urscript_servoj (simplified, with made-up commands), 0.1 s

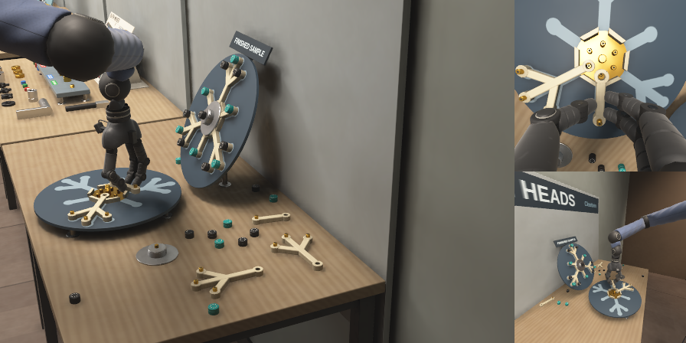R joints 42 73 -64 116 -75 -22 126, 541 -489 90, 4 0 -100, 100 1 4, 10, tips 0 -17 174, 15 15 176, -15 16 176. Torso joints 897. Base. Camera -595 -1781 822, 73 56 -39, 60 -80 -2
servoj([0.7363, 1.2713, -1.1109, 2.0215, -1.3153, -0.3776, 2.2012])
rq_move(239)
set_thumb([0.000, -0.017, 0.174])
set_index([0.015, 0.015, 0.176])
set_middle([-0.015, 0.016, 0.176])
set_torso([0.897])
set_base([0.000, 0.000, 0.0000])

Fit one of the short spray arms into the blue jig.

servoj([0.7239, 1.2708, -1.1123, 2.0126, -1.2910, -0.3810, 2.1938])
rq_move(255)
set_thumb([0.000, 0.003, 0.164])
set_index([0.015, -0.003, 0.169])
set_middle([-0.015, -0.002, 0.169])
set_base([0.000, 0.000, -0.0006])
